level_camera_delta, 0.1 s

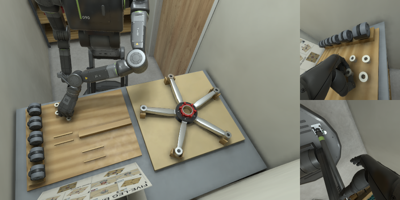R -432 1289 969, 50 54 68, -69 72 -7, 96, tips 15 -12 123, 21 106 124, 4 106 125, -12 107 122, -28 104 102. L -338 942 497, 0 100 0, 51 0 86, 3, tips 18 -33 105, 19 -58 107, 6 -43 72, -10 -40 64, -21 -39 57. Base. Camera 1776, 9 84 54, 99 -11 0

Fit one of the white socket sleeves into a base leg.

R500500500t500500500i500500500m500500500r500500500l500500500 L500494500500500500497t500494497i501509496m500500497r500500497l501499498 B500500500
